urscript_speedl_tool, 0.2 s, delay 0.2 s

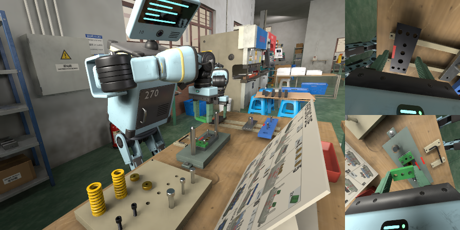R 107 208 650, 0 100 -1, -56 1 83, 58. L 268 321 1041, 0 100 0, 81 0 -59, 72. Base. Camera 377, -2 28 96, 100 6 0

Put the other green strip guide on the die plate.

speedl(in_tool([-0.189, 0.063, 0.104, 0.00, 0.02, -0.59]), a=5) # right
rq_move(145) # right
speedl(in_tool([0.000, 0.000, 0.000, 0.00, 0.00, 0.00]), a=5) # left
rq_move(88) # left
set_base([0.000, 0.000, 0.00])
